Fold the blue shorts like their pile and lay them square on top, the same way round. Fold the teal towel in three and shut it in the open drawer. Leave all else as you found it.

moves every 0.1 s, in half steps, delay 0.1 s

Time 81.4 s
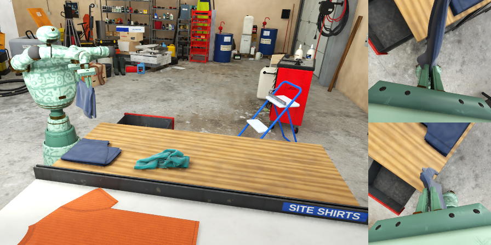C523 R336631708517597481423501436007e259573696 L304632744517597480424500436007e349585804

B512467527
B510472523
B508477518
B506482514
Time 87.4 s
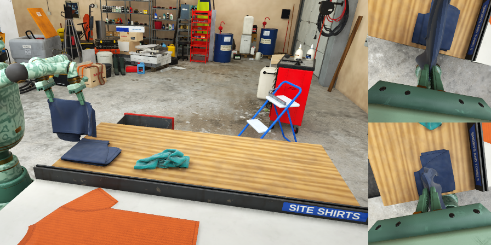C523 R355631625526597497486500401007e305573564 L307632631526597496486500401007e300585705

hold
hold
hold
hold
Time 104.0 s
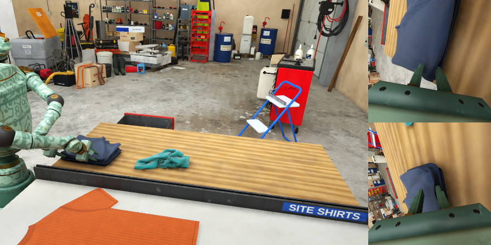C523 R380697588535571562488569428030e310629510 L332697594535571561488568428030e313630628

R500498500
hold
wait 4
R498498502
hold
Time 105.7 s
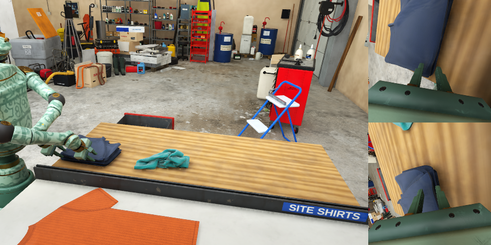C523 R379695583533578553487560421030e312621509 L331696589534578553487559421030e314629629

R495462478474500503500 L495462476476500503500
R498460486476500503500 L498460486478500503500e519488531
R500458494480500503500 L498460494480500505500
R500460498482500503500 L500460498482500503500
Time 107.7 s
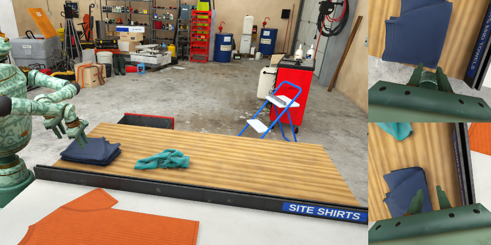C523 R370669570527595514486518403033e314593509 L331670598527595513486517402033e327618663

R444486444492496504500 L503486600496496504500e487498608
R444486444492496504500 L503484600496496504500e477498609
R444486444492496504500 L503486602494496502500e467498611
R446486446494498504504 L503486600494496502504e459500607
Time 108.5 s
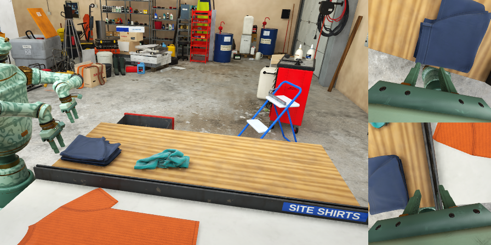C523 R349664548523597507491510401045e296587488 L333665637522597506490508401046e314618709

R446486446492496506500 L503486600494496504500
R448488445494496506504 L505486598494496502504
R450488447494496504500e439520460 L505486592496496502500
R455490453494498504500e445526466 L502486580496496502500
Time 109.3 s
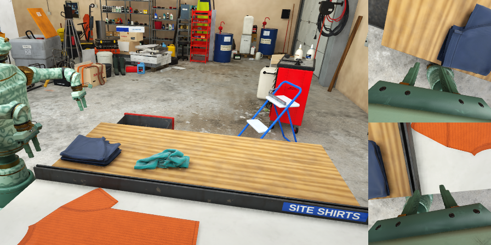C523 R329659528518598500496501400049e273591473 L334659674518598500495500400049e285613735

R500500498 L500500500
hold
hold
hold
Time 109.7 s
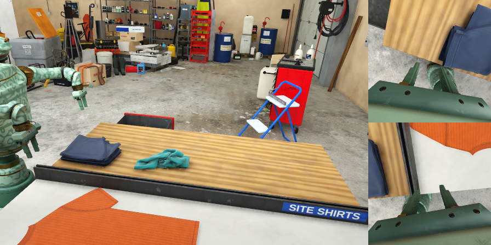C523 R328659526517598500496500400049e273591473 L335659676517598499495500400049e284613736

B500501500
B499503498
B497506496
B495510494
B494514493
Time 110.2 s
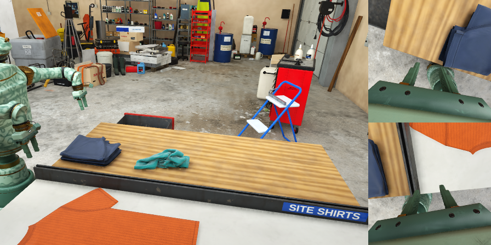C523 R328659527517598500495500400049e271591474 L335659677517599499495500400049e284613737

B493517491
B491520488
B490523486
B489526485
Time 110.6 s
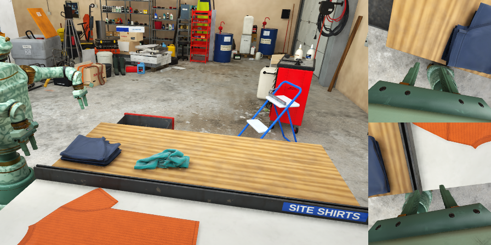C523 R324659531517598499493500400049e265591480 L334659680517598499493500400049e285613742

B488529484
B486532482
B485534480
B484537479
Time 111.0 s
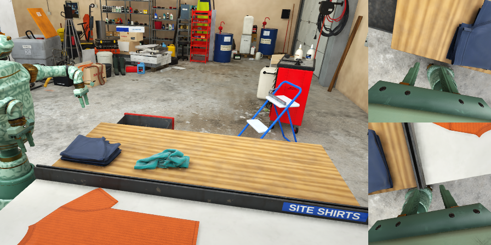C523 R315659540517598498488500401049e255591491 L333659688517599498487500401049e287613752

B484540477
B483541476
B482544475
B481545474
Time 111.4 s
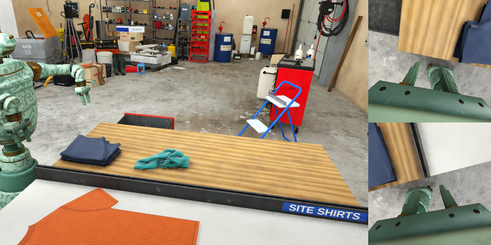C523 R304659551517598497481500402049e241591506 L332659698517598497481500402049e290613765

B481546474
B480548472
B479549472
B479550471
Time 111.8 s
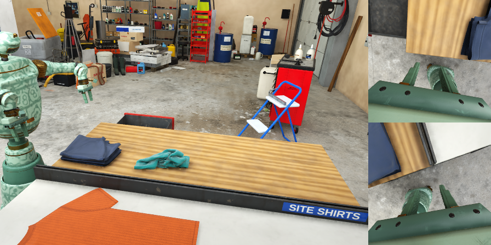C523 R292659566517598496474501404049e226591526 L332659710517598495473500404049e295613780

B479551471
B479551471
B479551471
B479550471
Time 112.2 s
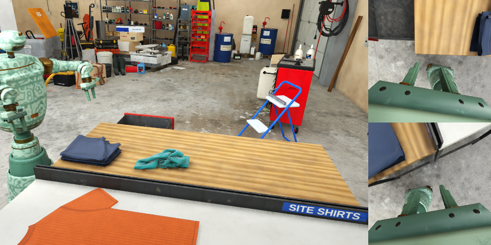C523 R281659583517598494466500406049e212591549 L333659724516598494465500406049e302613796

B479550471
B480549472
B480548473
B481547473
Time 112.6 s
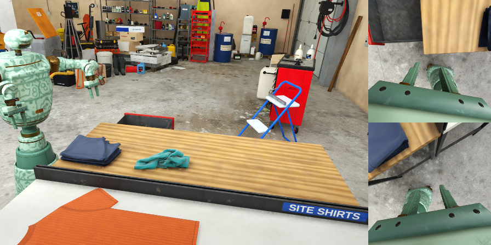C523 R271659601516598493458500409049e199591573 L335659737516598493457500410049e311613811

B481546474
B482544475
B482543476
B483541476
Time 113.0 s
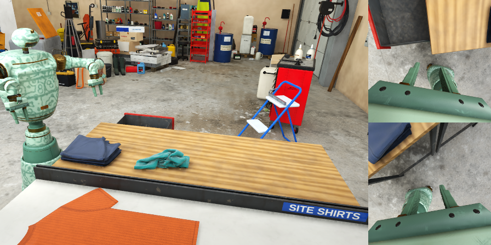C523 R264659618515598492451500413049e190591595 L338659748515598491451500413049e319613825

B484538478
B485535480
B486533481
B487531482
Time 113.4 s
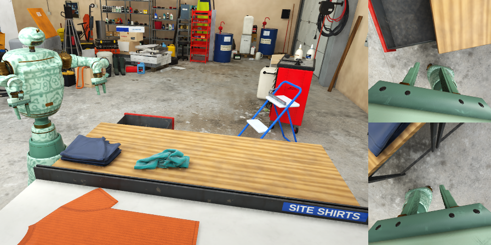C523 R259659633515598491445500416049e184591615 L341659758514598490445500416049e328613835

B488528484
B489525486
B490521488
B492518490
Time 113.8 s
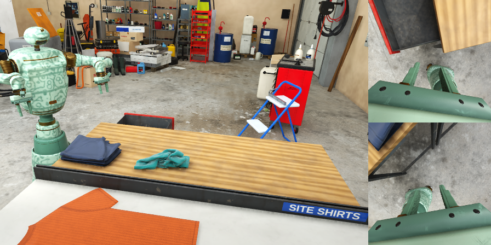C523 R256659644514598490441500419049e180591630 L344659765514598490441500419049e334613843

B494515491
B495512493
B496508495
B498505497
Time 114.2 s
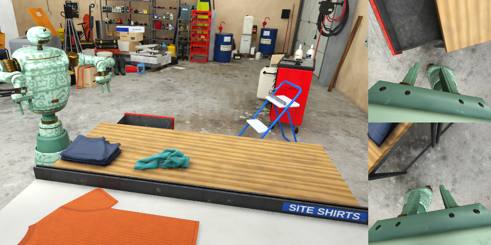C523 R254659650514598490439500421049e178591638 L345659769514598489439500421049e338613847

hold
B499502499
B498504497
B497508494
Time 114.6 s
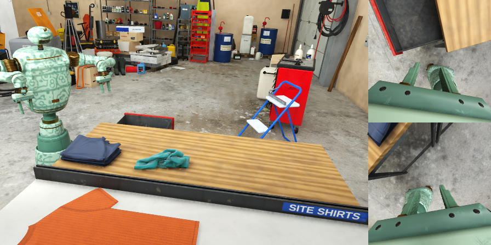C523 R254659651514598490439500421049e177591640 L346659769514599489438500421049e339613848

B496511491
B495514489
B494516487
B493519485
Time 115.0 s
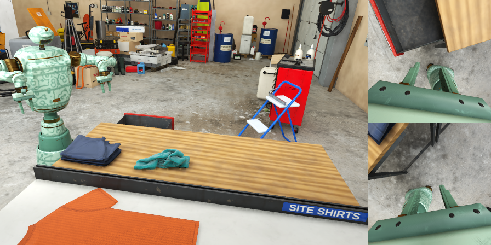C523 R252659655514598489437500422049e176591645 L347659771513598489437500423049e342613849

B492522483
B491525480
B490527478
B489530476
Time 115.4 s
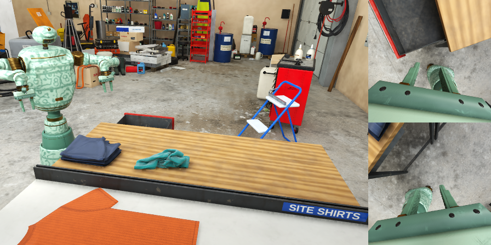C523 R250659663513598489433500426049e172591657 L350659774513598488433500426049e349613852

B489532475
B488534473
B487536471
B486539469
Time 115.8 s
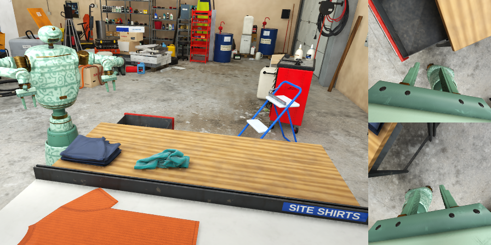C523 R246659674512598488428500431049e169591674 L354659778512598487427500431049e359613856

B486541468
R500498503 B485543467
B484545465
B484546464
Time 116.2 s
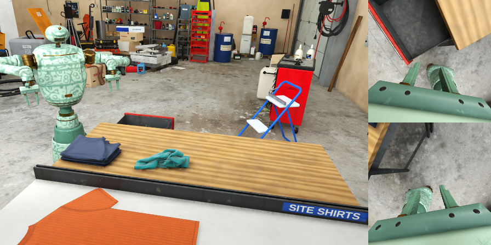C523 R243659690511598487422500438049e166591697 L360659782511598486421500438049e373613860

B484547463
B484549461
B483549461
B483551460
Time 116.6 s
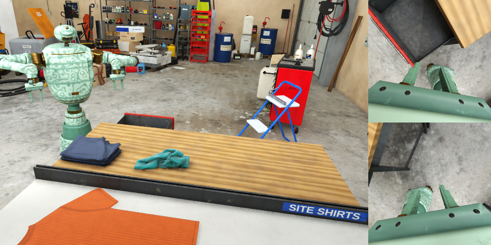C523 R241659708510598485415500447049e165591723 L368659787509598485415500447049e389613863

B482552460
B482552459
B482552459
B482553458
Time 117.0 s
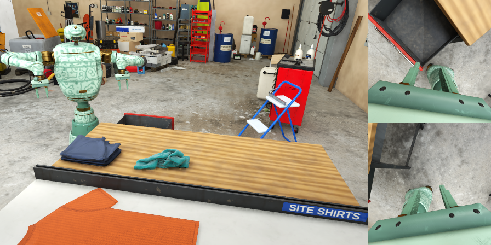C523 R242659728508598484410500457049e168591752 L377659791507598484409500458049e406613864

B482553458
B482553458
B482553459
B482553459
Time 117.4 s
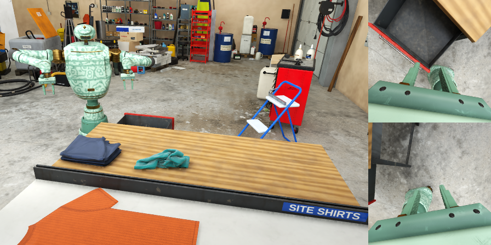C523 R245659748506598484405500469049e174591781 L387659795505598484405500469049e425613863

B483551460
B483550460
B483550460
B483549462
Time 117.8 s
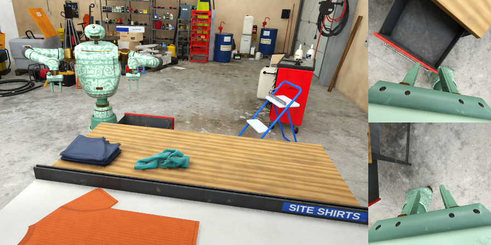C523 R250659767504598483402500480049e184591808 L397659796503598483402500481049e443613860

B483548463
B484546464
B485545464
B485544465
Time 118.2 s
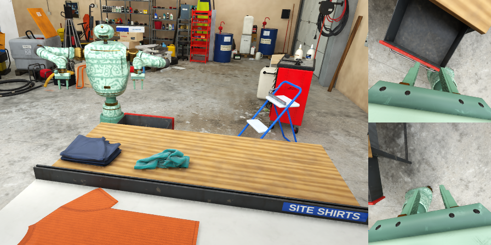C523 R256659782502598483401500490049e196591832 L405659797502598483400500490049e459613855

B485541467
B486540469
B487538471
B488535472
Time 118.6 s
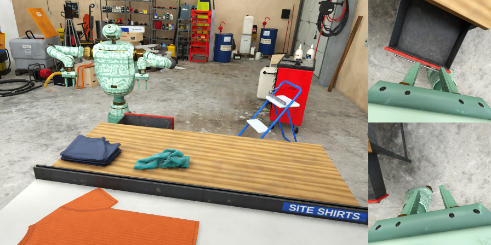C523 R263659797500598483400500500049e209591853 L413659797500598483400500501049e472613849

B488533474
B489531475
B489528477
B490526479
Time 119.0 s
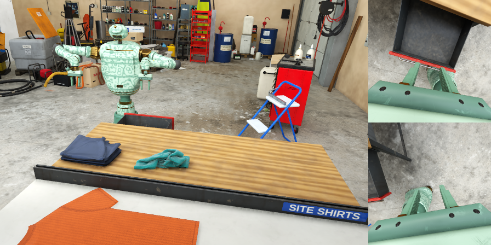C523 R271659810499598483400500509049e220591868 L420659796498598483400500509049e483613844

B491524482
B493520484
B494518486
B495515488
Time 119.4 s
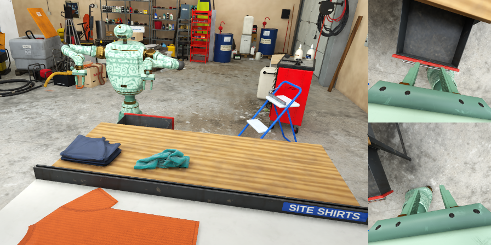C523 R277659817498598483401500515049e229591878 L425659795497598483401500515049e490613840

B495512491
B496509493
B498506495
B499503497
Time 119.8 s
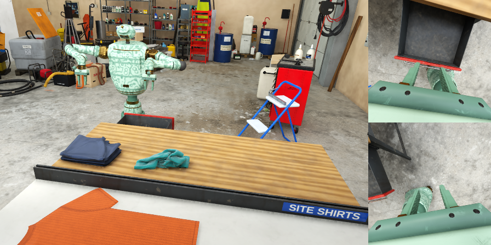C523 R280659821497598483401500517049e234591883 L427659795497598483402500518049e493613837

B500502499
B500504500
B500509500
B500514500
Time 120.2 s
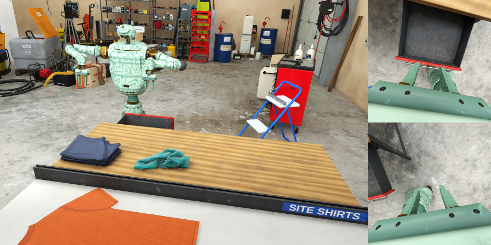C523 R281659821497598483402500518049e235591884 L428659794497598483402500518049e495613836

B501519500
B501523500
B501528500
B501532500
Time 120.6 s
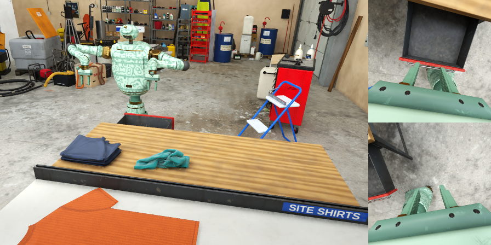C523 R288659820497598483402501518049e243591882 L435659793497598483402500518049e502613835

B501536500
B501540500
B501544500
B501547500
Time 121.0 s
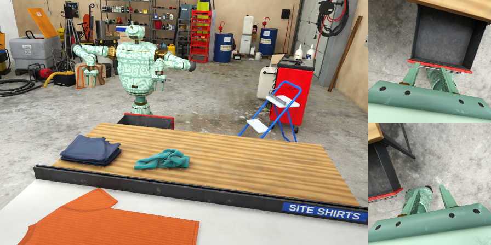C523 R303659817497598483402501518049e257591879 L450659790497598483402500518049e516613832

B502550500
B502553500
B502556500
B501558500
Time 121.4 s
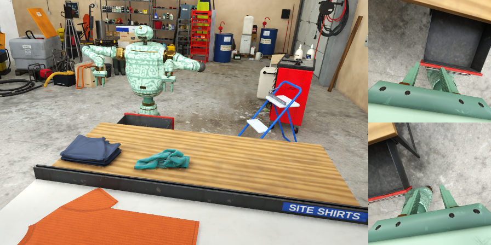C523 R323659812497598483402500518049e278591875 L471659785497598483402500518049e537613827

B501561499
B502561499
B502562500
B502563500
